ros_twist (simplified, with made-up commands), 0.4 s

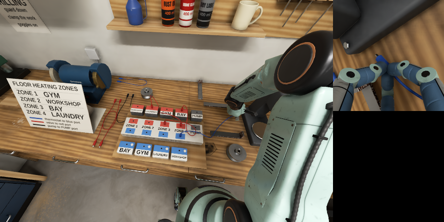R 504 -167 53, 24 -46 -85, -40 75 -52, 1, tips 0 -11 147, 7 2 143, -7 2 143. Base. Camera 41 219 675, 57 7 -82, 13 -99 0

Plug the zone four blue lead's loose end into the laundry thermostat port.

twist: {linear: {x: -0.019, y: 0.077, z: 0.068}, angular: {x: 0.25, y: 0.10, z: -0.60}}
gripper: {position: 0.000}
thumb: {thumb_x: 0.000, thumb_y: 0.000, thumb_z: 0.000}
index: {index_x: 0.000, index_y: 0.000, index_z: 0.000}
middle: {middle_x: 0.000, middle_y: 0.000, middle_z: 0.000}
cmd_vel: {linear: {x: 0.000, y: 0.000}, angular: {z: 0.000}}
